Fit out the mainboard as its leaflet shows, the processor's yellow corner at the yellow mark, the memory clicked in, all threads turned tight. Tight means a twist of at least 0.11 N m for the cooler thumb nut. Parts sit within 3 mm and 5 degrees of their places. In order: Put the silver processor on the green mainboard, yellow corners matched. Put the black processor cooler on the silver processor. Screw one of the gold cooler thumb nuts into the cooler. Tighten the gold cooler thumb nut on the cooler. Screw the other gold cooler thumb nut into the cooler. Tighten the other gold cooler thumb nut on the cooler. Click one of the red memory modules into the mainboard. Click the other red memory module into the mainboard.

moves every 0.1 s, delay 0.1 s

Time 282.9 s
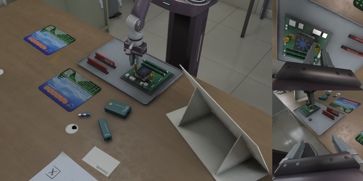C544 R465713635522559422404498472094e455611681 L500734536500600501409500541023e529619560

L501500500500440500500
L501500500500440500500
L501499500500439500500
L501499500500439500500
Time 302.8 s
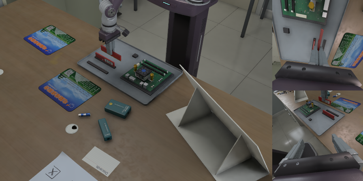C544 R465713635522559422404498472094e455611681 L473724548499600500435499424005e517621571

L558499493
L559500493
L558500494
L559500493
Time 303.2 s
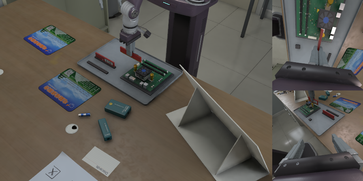C544 R465713635522559422404498472094e455611681 L497724545499600500435499424005e529611569

L557502493
L548516495
L536529496
L520531498
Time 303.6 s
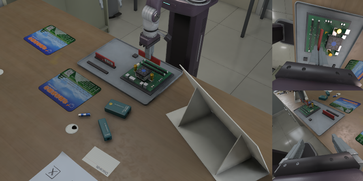C544 R465713635522559422404498472094e455611681 L518729542499600500436500424005e539608565

L508524499
L503513501
L501504501
hold
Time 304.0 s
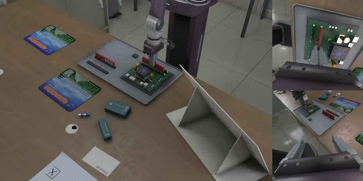C544 R465713635522559422404498472094e455611681 L521737542500600500435500424005e538615560

hold
L501502499
L500505498
L501506499
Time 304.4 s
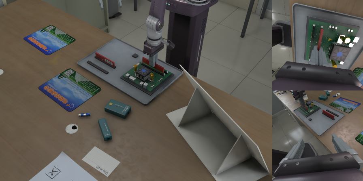C544 R465713635522559422404498472094e455611681 L521738542500600500435500424005e538615560

L501506500
L501504500
L501502500
hold
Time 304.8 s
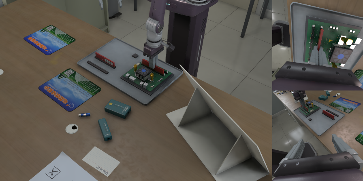C544 R465713635522559422404498472094e455611681 L521740541500600500436500423005e537617559

hold
L500501501
L499501501
L499501502
hold
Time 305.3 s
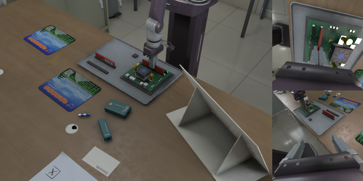C544 R465713635522559422404498472094e455611681 L521740541501600500436500423005e537618559

hold
hold
L500501501
L500503500
L500504500
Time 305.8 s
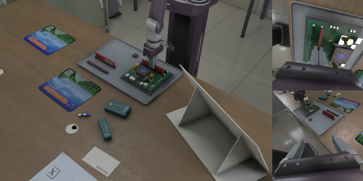C544 R465713635522559422404498472094e455611681 L521741541500600500436500423005e537618559

L500505500
L500506500
L500507500
hold
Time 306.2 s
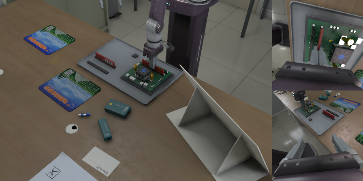C544 R465713636521559422404498472094e455611681 L521741542500600500436500423005e537618558

hold
L500503500
L500500500
L500499500
